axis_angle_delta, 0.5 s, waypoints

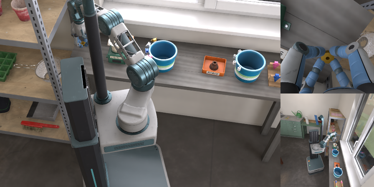R -120 574 94, -1 1 -100, -79 61 1, 22, tips 0 -19 156, 20 0 157, 0 22 157, -20 0 157. Base. Camera -66 -921 1494, 11 61 -79, 98 -19 -1

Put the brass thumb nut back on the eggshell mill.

position: 5.7 -1.9 5.1; rotation: 0.00 -0.01 1.00 44.8; gripper: 0.7; thumb: 0.0 3.1 -2.1; index: -4.6 0.0 -3.9; middle: 0.0 -4.6 -3.9; ring: 4.7 0.0 -4.0
base: 0.0 0.0 0.0
